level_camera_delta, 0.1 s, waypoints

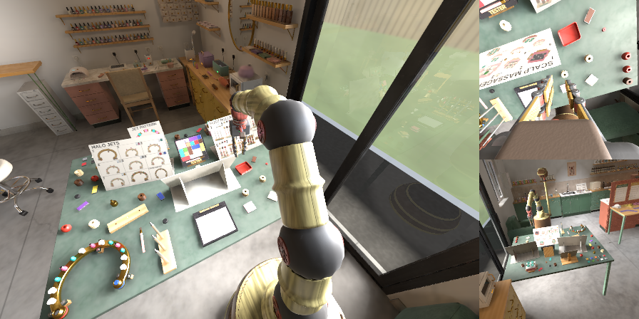R 1 627 668, 0 100 0, 98 0 18, 28. Base. Camera 950, 0 72 70, 100 0 0

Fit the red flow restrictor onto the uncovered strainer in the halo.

R575500576501509500500
